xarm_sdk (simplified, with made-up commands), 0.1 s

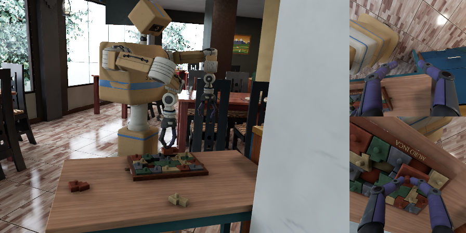R 272 -164 806, 0 -1 -100, 40 92 -1, 8, tips 0 -14 146, 0 11 146. L 331 272 879, 1 1 -100, 82 57 1, 45, tips 0 31 146, 0 -30 146. Base. Camera 797 -1315 1261, -39 89 -23, 91 41 5
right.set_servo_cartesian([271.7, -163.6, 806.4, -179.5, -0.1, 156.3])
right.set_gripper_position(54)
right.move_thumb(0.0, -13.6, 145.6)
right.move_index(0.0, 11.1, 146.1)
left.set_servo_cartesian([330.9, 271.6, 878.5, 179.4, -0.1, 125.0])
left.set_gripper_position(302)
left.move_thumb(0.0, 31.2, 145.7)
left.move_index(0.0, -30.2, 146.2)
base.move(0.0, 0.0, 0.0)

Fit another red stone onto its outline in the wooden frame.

right.set_servo_cartesian([271.8, -140.6, 798.3, -180.0, 0.1, 153.1])
right.set_gripper_position(0)
right.move_thumb(0.0, -1.2, 140.6)
right.move_index(0.0, -6.6, 137.5)
left.set_servo_cartesian([331.0, 271.8, 878.6, 179.4, 0.0, 125.0])
left.set_gripper_position(305)
left.move_thumb(0.0, 31.3, 145.6)
left.move_index(0.0, -30.6, 146.2)
